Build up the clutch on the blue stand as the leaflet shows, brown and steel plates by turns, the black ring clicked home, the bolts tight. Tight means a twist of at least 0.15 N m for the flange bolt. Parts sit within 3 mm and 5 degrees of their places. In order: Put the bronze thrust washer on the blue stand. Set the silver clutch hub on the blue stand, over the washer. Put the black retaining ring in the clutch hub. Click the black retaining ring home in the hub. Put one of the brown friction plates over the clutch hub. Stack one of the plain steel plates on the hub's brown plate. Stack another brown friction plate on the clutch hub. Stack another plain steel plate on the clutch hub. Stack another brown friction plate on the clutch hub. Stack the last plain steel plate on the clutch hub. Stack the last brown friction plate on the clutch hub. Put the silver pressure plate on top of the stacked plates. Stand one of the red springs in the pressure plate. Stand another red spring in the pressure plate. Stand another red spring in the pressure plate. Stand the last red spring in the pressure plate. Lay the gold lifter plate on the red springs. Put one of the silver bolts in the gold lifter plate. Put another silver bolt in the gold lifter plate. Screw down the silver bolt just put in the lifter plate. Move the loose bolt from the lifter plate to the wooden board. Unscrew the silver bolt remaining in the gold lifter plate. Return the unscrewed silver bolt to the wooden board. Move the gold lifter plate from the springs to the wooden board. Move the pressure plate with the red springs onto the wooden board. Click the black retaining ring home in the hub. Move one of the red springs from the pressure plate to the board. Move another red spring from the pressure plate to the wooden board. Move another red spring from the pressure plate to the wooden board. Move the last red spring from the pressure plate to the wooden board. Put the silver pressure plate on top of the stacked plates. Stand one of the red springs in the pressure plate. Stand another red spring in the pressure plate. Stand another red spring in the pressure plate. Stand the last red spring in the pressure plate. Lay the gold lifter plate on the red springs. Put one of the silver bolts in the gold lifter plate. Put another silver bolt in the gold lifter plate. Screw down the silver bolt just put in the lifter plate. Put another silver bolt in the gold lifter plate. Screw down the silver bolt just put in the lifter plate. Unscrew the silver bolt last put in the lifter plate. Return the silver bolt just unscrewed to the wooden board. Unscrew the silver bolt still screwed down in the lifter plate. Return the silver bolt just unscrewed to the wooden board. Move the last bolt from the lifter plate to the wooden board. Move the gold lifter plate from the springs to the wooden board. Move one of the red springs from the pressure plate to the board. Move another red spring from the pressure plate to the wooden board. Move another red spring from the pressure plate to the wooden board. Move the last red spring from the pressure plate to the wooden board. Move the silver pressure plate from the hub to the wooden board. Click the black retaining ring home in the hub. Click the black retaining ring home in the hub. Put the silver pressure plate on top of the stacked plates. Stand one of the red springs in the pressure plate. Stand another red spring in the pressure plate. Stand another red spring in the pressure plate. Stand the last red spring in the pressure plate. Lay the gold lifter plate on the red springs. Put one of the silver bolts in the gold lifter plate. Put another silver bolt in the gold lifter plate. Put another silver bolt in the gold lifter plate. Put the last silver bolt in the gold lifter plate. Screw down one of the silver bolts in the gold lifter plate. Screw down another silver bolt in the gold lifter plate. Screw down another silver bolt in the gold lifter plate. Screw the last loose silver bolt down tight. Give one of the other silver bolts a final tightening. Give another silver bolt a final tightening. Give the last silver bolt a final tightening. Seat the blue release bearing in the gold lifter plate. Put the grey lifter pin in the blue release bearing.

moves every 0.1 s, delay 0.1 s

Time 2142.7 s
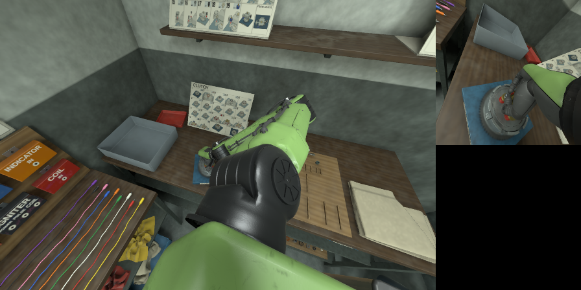C552 R488668349500600500430500572002t517534606i518559608m506543573r490540566e563574338 E434552

Rt500502500i501495500
Rt500497500i501494499
Rt500500499i500498499
R500501499t501503498i501496497m500500498r500500498
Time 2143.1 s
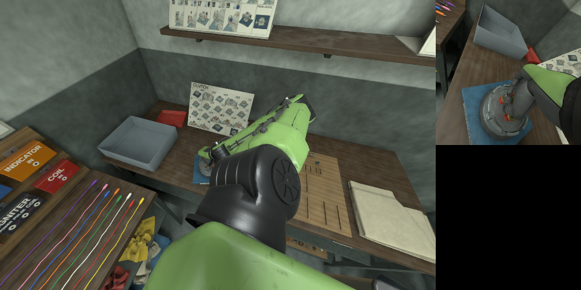C552 R487668349500600500430500572000t517535607i519555609m506543574r490540566e563574338 E434552

Rt501507497i501494496m500500497r500500497
Rt501507496i501493495m500500497r500500497
Rt501508496i501492495m500500497r500500497
R500500500500501500500m500500497r500500497
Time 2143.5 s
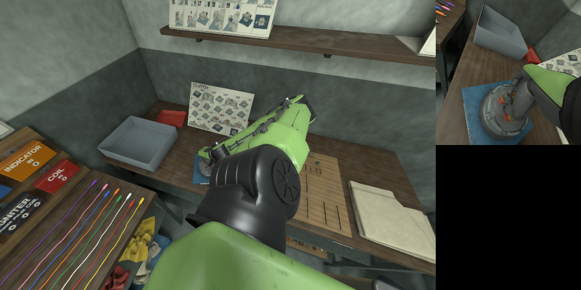C552 R487668349500600500430500572000t517535606i519555608m506543571r490540563e563575338 E434552

R500500499501507501500m500500497r500500497
R501500499501513502500m500500497r500500497
R501500499502515502500
R500500500502516501500m500500497r500501497
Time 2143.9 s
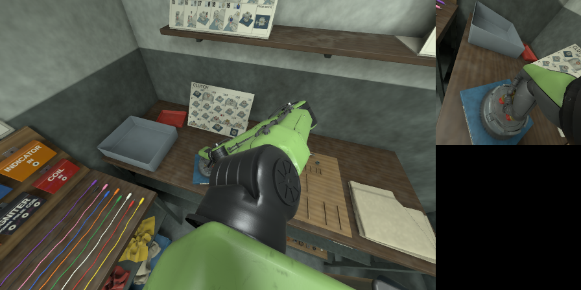C552 R488668349499600501438499578000t517535606i519555608m506544568r490540560e566579335 E434552

R500500500501516500500
R500500500501516500500m500500497
R500500500500516500500t501508497m500501498r500501499
R500500499500515500500
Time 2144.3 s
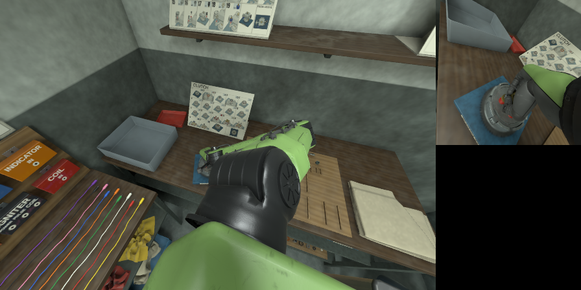C552 R488668349498600503458497591000t517535606i519555608m506544565r490541557e568591326 E434552

R500500499500515499500
R500500500499515499500t501505498i501493497r500501499
R500500500500509500500t500502499i500497499r500501500
R500500500500503500500t500499500i500501500r500499500
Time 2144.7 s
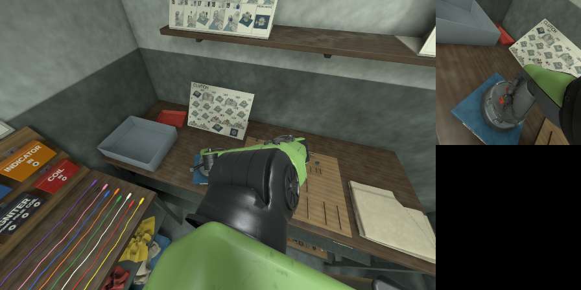C552 R488668348500600502480498598000t517536606i519556608m506545563r490542556e566601319 E434552

Rt500497500i500502500r500499501
Rt500495501i499504500
Rt500497500
Rt500499500i499504500m500499502r500499502
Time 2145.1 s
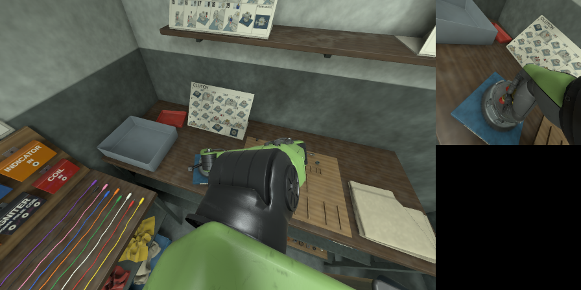C552 R488668348500600502482498598003t517533606i518558608m506545563r490542557e565602318 E434552

Rm500499506r500499505
Rr500499506
Rm500500506r500499506
Rt501500500i500500499m500500505r500500504
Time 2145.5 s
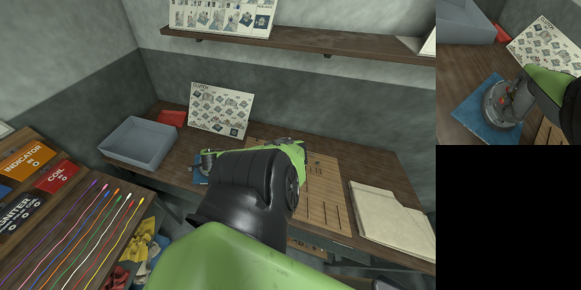C552 R488668348500600502482498598005t517532606i518562608m506543568r490541561e565602319 E434552

Rm500500505r500500503
Rm500500502
R500500500500499500500m500500501
R500500500501494500500
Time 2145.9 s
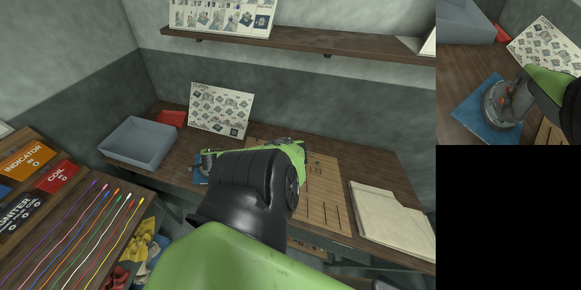C552 R488668348500600502482498598005t518532606i518562608m506543573r490540566e565602319 E434552

R500499500501488500500
R500499500501485501500
R499500500500484501500
R499501500500484500500
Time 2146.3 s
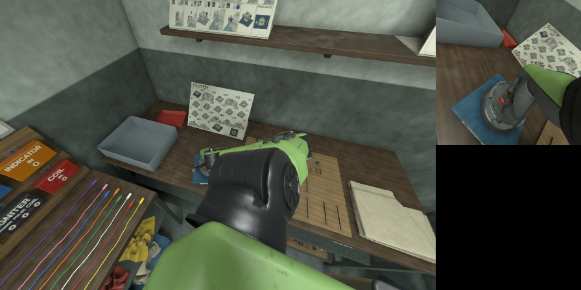C552 R488668348499600503468497595005t518532606i518562608m506543574r490540566e567596323 E434552

R499500500500484500500
R500500500499484500500
R500500500498485500500
R500500499498485499500
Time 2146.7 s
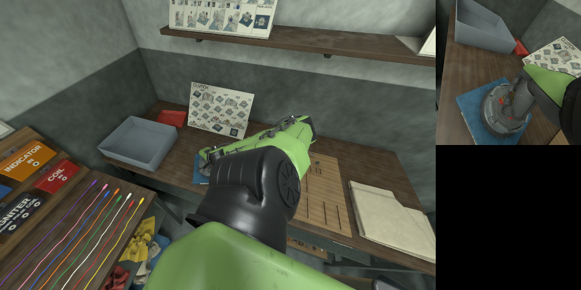C552 R487668349498600502446497584005t518532606i518562608m506543574r490540566e567585330 E434552

R500500499499485498500
R499500500499484497500
R499499500499484497500
R499499500500485496500
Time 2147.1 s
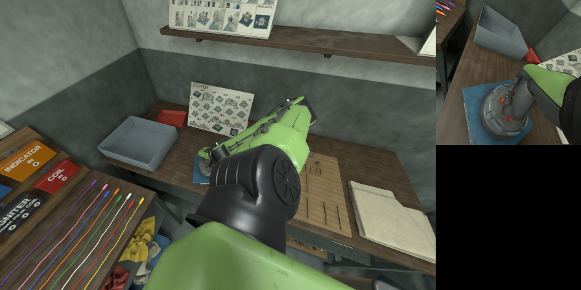C552 R487668348501600500428500569005t518532606i518562608m506543574r490540566e563574338 E434552

R499500500500485496500
R499500500500485496500
R499500500501485496500
R499500499502484496500
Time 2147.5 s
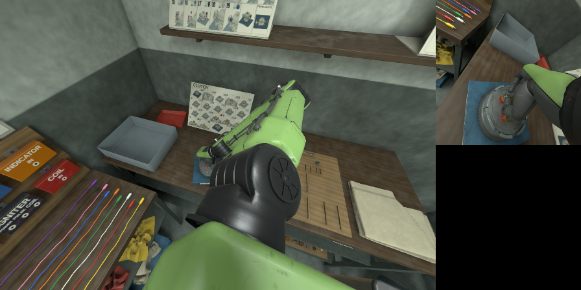C552 R487668348506600501414505551005t518532606i518562608m506543574r490540566e557566344 E434552

R499500499502485496500
R500500500501491497500
R500500500
hold
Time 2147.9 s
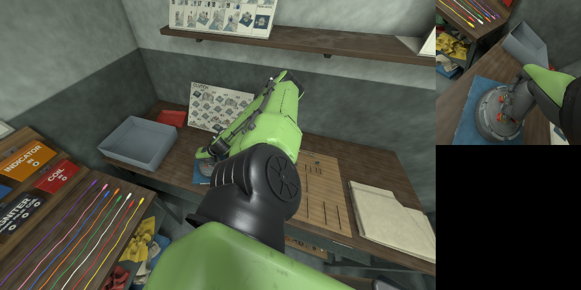C552 R487668349511599505406509533005t518532606i518562608m506543574r490540566e552561348 E434552

Rt500504500i501496500
Rt500505500i501495500
hold
Ri500495500
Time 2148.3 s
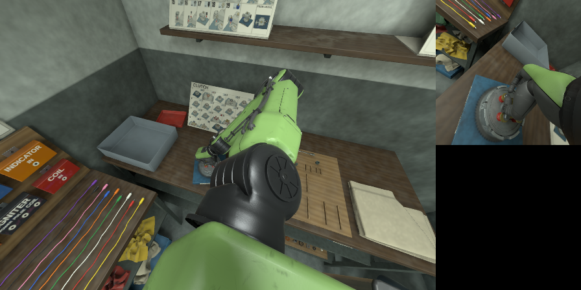C552 R487668349511599505406509533001t518535606i519559608m506543574r490540566e551561348 E434552

Rt500497500i500495500
Ri499500500
Rt500501498i500498498
Rt500505497i501496496m500500497r500500497
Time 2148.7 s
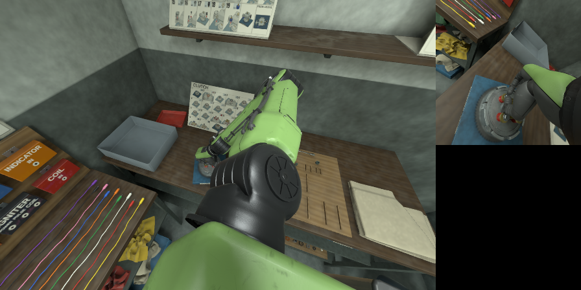C552 R487668349511599505406509533000t518534606i519556608m506543574r490540566e551561348 E434552

Rt501509496i502493496
Rt501507497m500500497r500500497
Ri501492496m500500497r500500497
Rt500507497m500500497
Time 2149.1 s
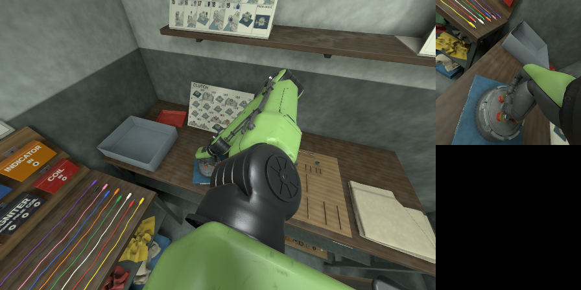C552 R487668349511599505406509533000t518535606i520556607m506543571r490540563e551561348 E434552

R500500499500501501500m500500497r500500497
R500500500499507502500m500500497r500501497
R501500500498513503500
R501500500498516504500m500500497r500501497
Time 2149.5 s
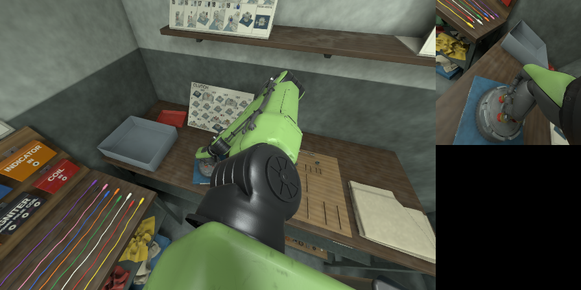C552 R487668348510599504407508537000t517535606i519556608m506543567r490541559e553562347 E434552

R501500500499516504500
R501500500500516504500
R501500500500516504500m500501499r500501499
R501500500500516504500
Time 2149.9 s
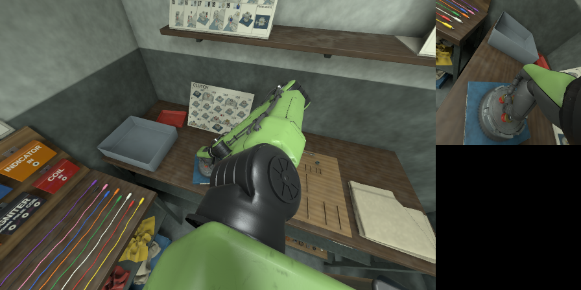C552 R487668348505600500418504558000t517535606i519556608m507543564r490542557e559568343 E434552

R501501499501516504500
R501501499501516503500
R501500500502516502500
R500500500502516501500
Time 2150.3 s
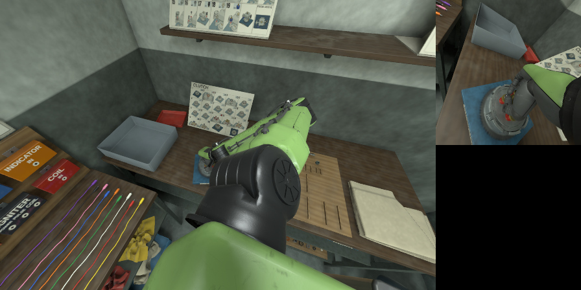C552 R488668348499600500435499576000t517535606i519556608m507544563r490543556e565577336 E434552

R500500500501516501500
R500500500501516500500
R500500500501516500500
R500500500500516500500
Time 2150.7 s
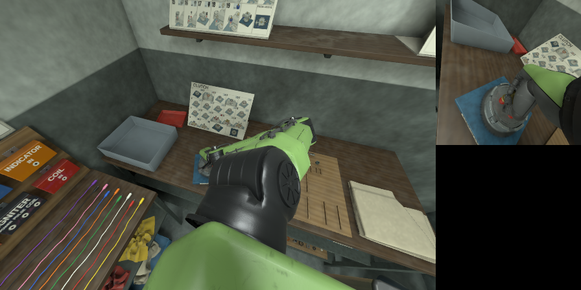C552 R488668348498600503455497589000t517535606i519556608m507544563r490543556e568589327 E434552

R500500500500515500500t501505498i501494497m500501499
R500500500500509499500t500502499i500498499m500501500
Rt500499500i500501500m500499500
R500500501500501500500t500497500i500502500m500499501
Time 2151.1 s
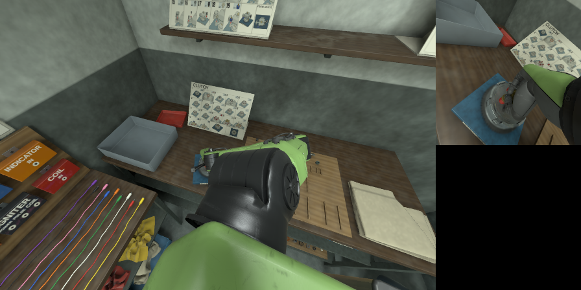C552 R488668348499600503474497596000t517535606i519556608m506545563r490543556e567599321 E434552

Rt500496501i500504500
R500499500t500498500i499505500m500500501r500500501
Rm500500505r500499505
Rm500500506
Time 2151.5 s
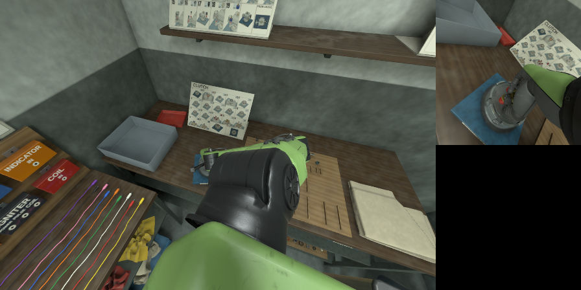C552 R488668348499600503475497597004t517532606i518560608m507544564r490543556e566599320 E434552

Rm500500506r500499505
Rm500500506r500499505
Rm500499504r500499505
Rm500500502
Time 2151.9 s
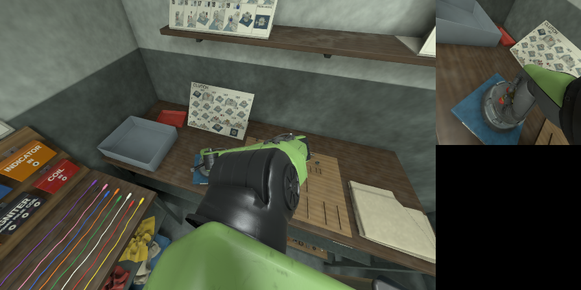C552 R488668348499600503475497597005t517533606i518562608m507544571r490541562e566599321 E434552

Rm500500501
R500500500500498500500
R500500500500493500500
R500500500500487500500
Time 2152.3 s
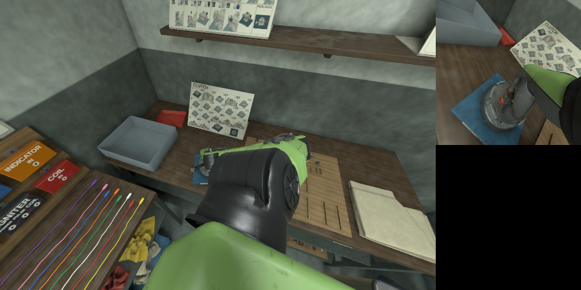C552 R488668348499600503473497596005t517533606i518562608m507543573r490540566e567598321 E434552

R500501500500484501500
R499501500499484501500
R499500500499484500500
R499500500499484499500
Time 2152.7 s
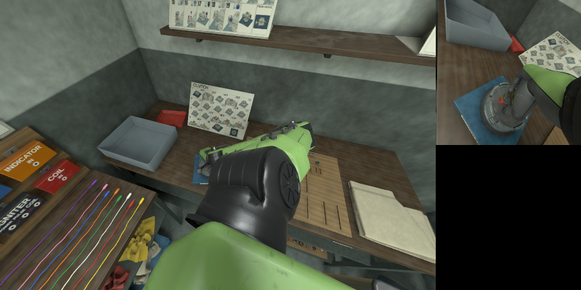C552 R488668349498600503454497588005t517533606i518562608m507543574r490540566e568589327 E434552

R500500499499484499500
R500500499498484498500
R499499500498484498500
R499500500499484497500
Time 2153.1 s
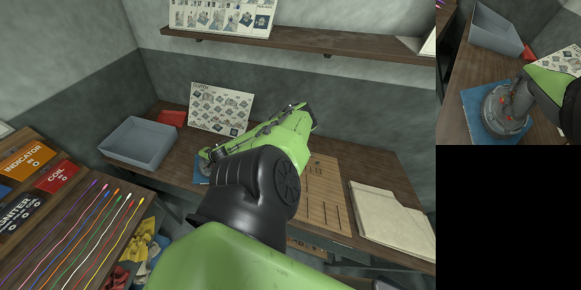C552 R488668348500600501433499575005t517533606i518562608m507543574r490540566e565577336 E434552

R499500500500484496500
R499500499500484496500
R499500500500484496500
R500500500501484495500
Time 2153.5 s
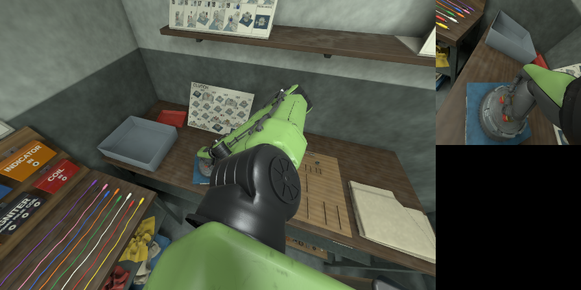C552 R487668348504600500417504556005t517533606i518562608m507543574r490540566e559568343 E434552

R499499499502484496500
R499500499502485496500
R500500500501491497500
R500500500500497499500
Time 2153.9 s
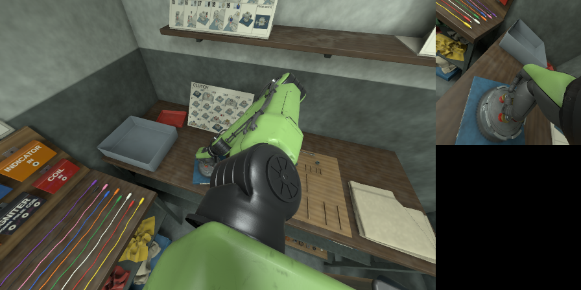C552 R487668348510599504407508535005t517533606i518562608m507543574r490540566e553562347 E434552

hold
Rt500504501i501495500
hold
Ri501494499
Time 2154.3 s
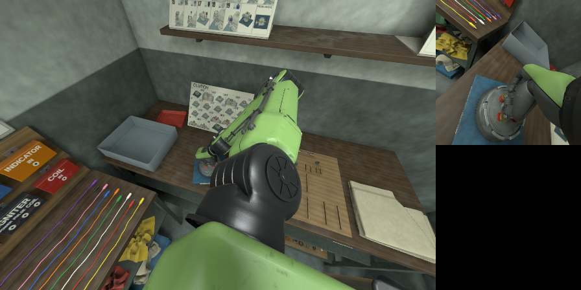C552 R487668348511599505406509533004t517533606i518561608m507543574r490540566e552561348 E434552

Rt500498500i500494500
Ri500497500
Rt500501498i500498498
Rt501504497i501496496m500500497r500500497
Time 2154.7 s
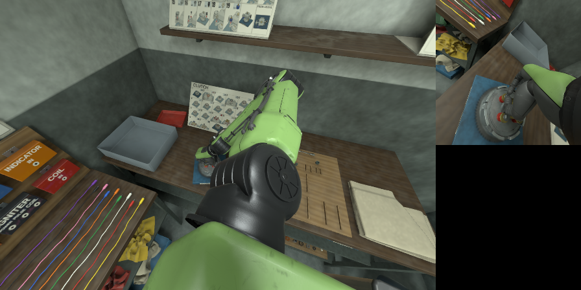C552 R487668348511599505406509533000t517534607i518556609m507543574r490540566e552561348 E434552

hold
R500500499500501500500t501506498i501493497m500500497r500500497
R500500500499506502500m500500497r500500497
R500500500499512503500t500507497i501492496m500500497
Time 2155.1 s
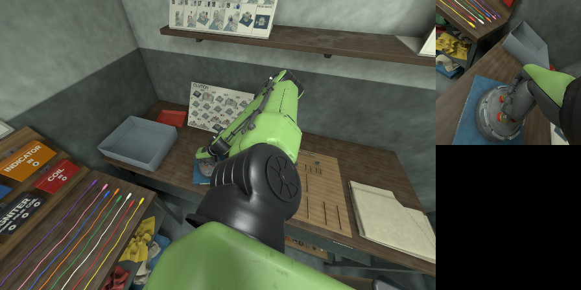C552 R487668348511599504406509533000t518535606i519556608m507543571r490540563e551561348 E434552

R502500500499515504500t500508497m500500497r500500497
R501500500499516504500i502492495m500500497r500500497
R501500500499516504500m500500497
R501500499499516504500i502491495m500500497r500501497
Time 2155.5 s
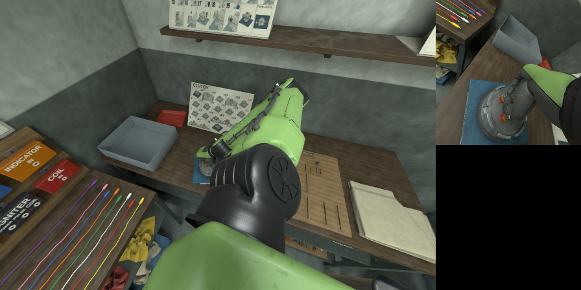C552 R487668348506600501414505551000t518535606i519556608m507543567r490541559e557566344 E434552

R501500499500516504500
R501500499501516504500t501508496m500501498
R501500499501515503500r500501499
R501500499501515503500
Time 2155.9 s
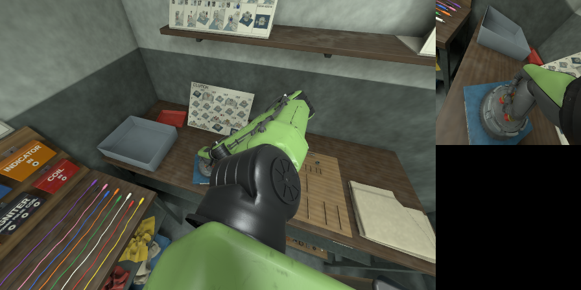C552 R487668348501600500429501570000t518535606i519556609m507544564r490542557e563573338 E434552

R500501499502516502500
R500500500502516501500
R500500500501516500500
R500500500501516500500
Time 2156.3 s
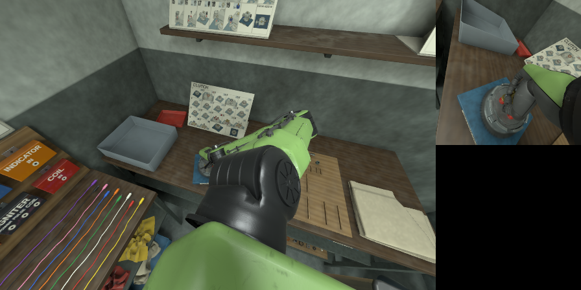C552 R488668348498600502447497585000t518535606i519556609m507544563r490542556e567584330 E434552

R500500499500515500500
R500500500500515500500
R500500500500516499500
R500500500499515499500t500506497i501493496r500501500
